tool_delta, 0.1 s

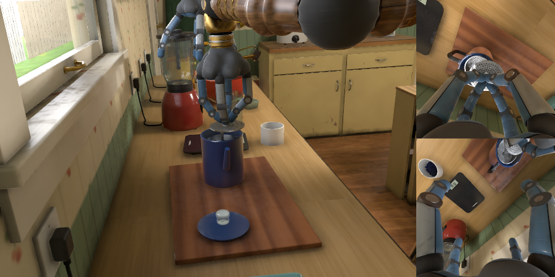R -41 171 1193, -10 99 -12, -99 -11 -7, 195, tips 0 -110 179, 109 0 179, 0 109 179, -109 0 179. L 28 303 962, 1 100 -1, 98 -1 -18, 5, tips 0 12 174, 13 1 175, 0 -12 174, -14 1 175. Camera 504, -2 35 94, 100 6 0

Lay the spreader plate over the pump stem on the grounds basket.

R501500499500500500500 L512488505501500500495t500484489i472499480m500526481r529499479
